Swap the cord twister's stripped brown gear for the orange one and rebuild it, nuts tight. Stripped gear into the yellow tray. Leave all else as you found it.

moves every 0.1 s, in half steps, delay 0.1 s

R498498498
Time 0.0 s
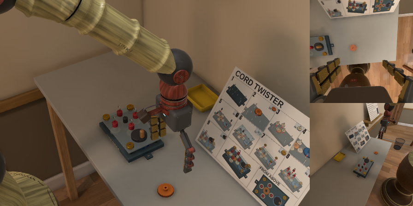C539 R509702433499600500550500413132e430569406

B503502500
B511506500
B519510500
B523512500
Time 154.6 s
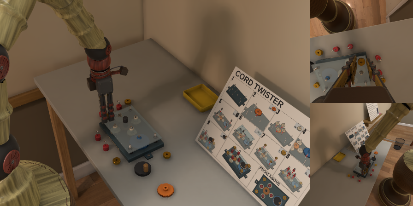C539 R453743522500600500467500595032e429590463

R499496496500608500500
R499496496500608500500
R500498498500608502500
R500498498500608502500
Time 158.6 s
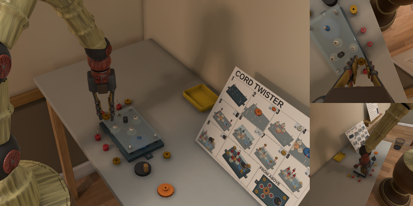C539 R453744522500600500403500475024e429589464

R499494496500390498500
R499494496500388498500
R500494498500388500500
R500494498500388500500
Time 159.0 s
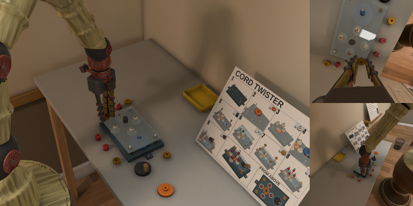C539 R453744522500600500452500412024e429589464

R500494498502388498500
R498494498502388498500
R498494498500388498500
R498494498500390500500
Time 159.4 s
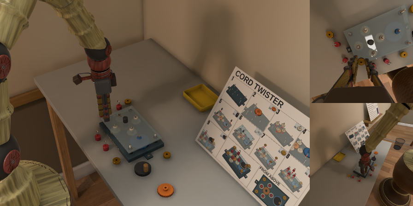C539 R453744522500600500533500406024e429589463

R498494498500390500500
R498494498500388498500
R498494498500388498500
R498494498500388498500
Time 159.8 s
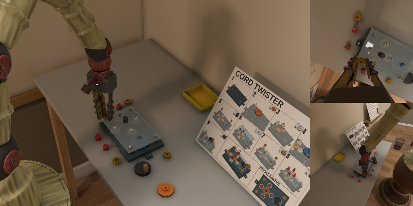C539 R454744522500600500592500460024e429589463

R498494498500388498500
R497496496500388498500
R497496496500392500500
R497496496500406500500
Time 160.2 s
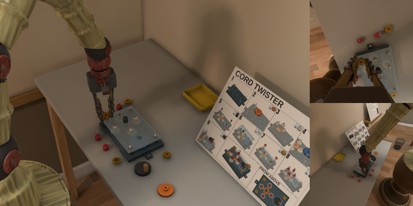C539 R453743522500600500591500542024e429589463

R497496496500424500500
R497494496500456500500
R497490496
hold
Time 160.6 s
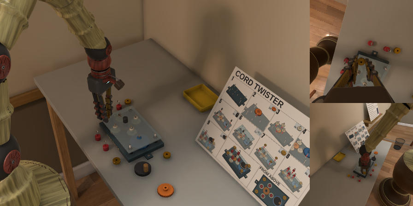C539 R453743522500600500556500583024e429589463

R499494496500500500500
hold
hold
R499492496500512500500
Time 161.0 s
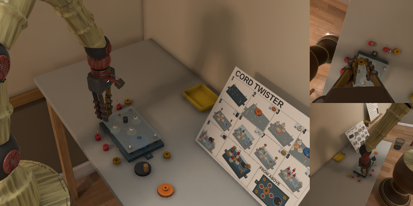C539 R453742522500600500555500584024e429589463

R497486496500524500500
R498484498500530500500
R495486497500534502500
R492486497500536502500
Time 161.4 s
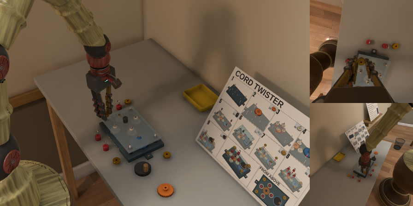C539 R453740522500600500568500573024e428588462

R488486498500538500500
R481488497500536500500
R477490495500536500500
R471492494500536500500
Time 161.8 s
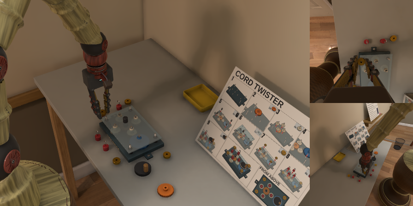C539 R450739522500600500586500551024e427586461

R465496495500536502500
R463500495500536502500
R467500495500538502500
R471502494500538500500
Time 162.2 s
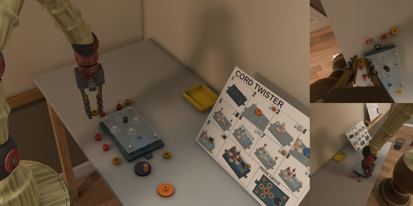C539 R443739521500600500597500526024e423585460

R475504493500536500500
R481508495500536502500
R487512496502536502500
R494516497502536502500
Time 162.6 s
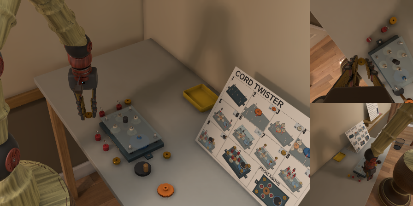C539 R438741520500600500600500498024e421586461

R496520499500536500500
R498522498500536500500
R497524496500536500500
R499526496500536500500
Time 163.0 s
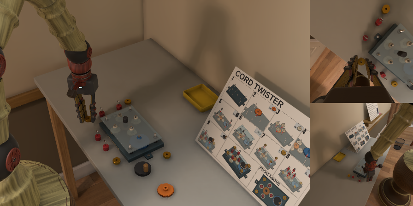C539 R438746520500600500596500472024e421588464

R499526496500536500500
R500522498502536500500
R500514500502536500500
R500508498500538500500
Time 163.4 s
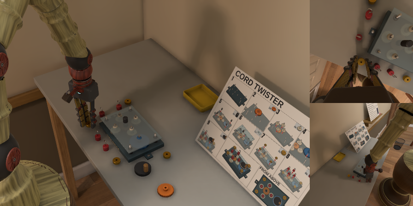C539 R438752520500600500585500447024e422592467

R499508496500538500500
R497506496502536500500
R498504498502534500500
R500504498500532502500
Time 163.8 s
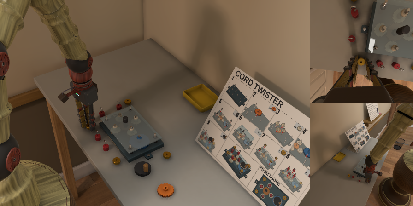C539 R437754520500600500567500426024e423594469

R500504498500526502500
R500500498500516500500
hold
hold
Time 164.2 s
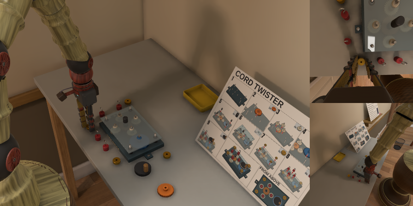C539 R438755521500600500554500416024e423594469

hold
R499498496500500500512
hold
hold
hold
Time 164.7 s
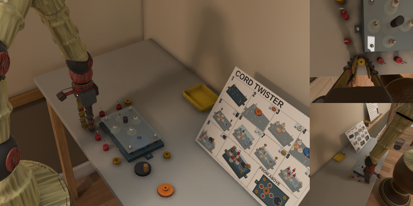C539 R438755520500600500554500416028e423594469

hold
hold
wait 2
R500484498
R500472498
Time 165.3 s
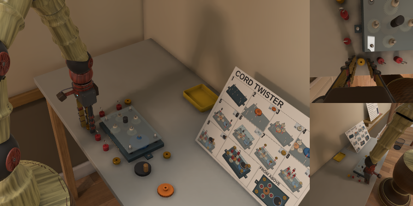C539 R438755520500600500554500416036e423594470

R502456498
R505446495500500500494
R528444496
R551452493
